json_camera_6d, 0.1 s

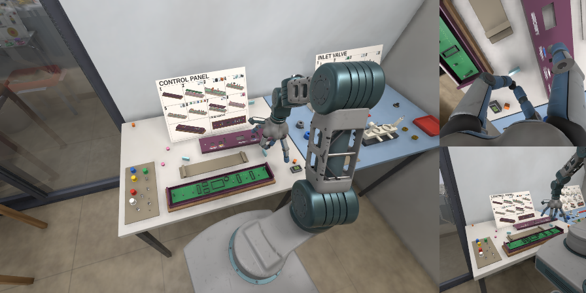R 221 -8 861, 0 61 79, 80 -47 36, 11, tips 0 -15 158, 102 0 153, 0 15 158, -102 0 153. Base. Head -23 52. Camera 760, 0 -61 -79
{"arm": {"position": [0.221, -0.008, 0.861], "rotation": [-0.594, -0.638, 0.491, 0.805, -0.473, 0.359], "gripper": 0.011, "thumb": [0.000, -0.015, 0.158], "index": [0.102, 0.000, 0.153], "middle": [0.000, 0.015, 0.158], "ring": [-0.102, 0.000, 0.153]}, "base": [0.000, 0.000, 0.000], "head": [-0.397, 0.915]}

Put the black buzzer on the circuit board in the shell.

{"arm": {"position": [0.179, 0.018, 0.841], "rotation": [-0.681, -0.580, 0.446, 0.732, -0.540, 0.416], "gripper": 0.000, "thumb": [0.000, -0.010, 0.155], "index": [0.102, 0.000, 0.153], "middle": [0.000, 0.006, 0.154], "ring": [-0.102, 0.000, 0.153]}, "base": [0.000, 0.000, 0.000], "head": [-0.395, 0.915]}
